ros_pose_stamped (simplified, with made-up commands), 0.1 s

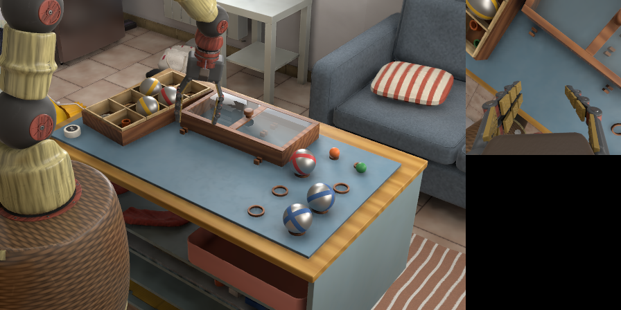R 569 -8 142, -9 15 -98, 59 -79 -17, 85. Base. Camera -671 -1022 1045, 68 49 -54, 58 -81 0
pose: {position: {x: 0.5689, y: -0.0084, z: 0.1419}, orientation: {x: -0.945, y: -0.314, z: 0.021, w: 0.084}}
gripper: {position: 0.0849}
base: {forward: 0.0000, left: 0.0000, turn_left: 0.000}

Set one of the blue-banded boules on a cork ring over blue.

pose: {position: {x: 0.5537, y: -0.0615, z: 0.1404}, orientation: {x: -0.946, y: -0.314, z: 0.024, w: 0.080}}
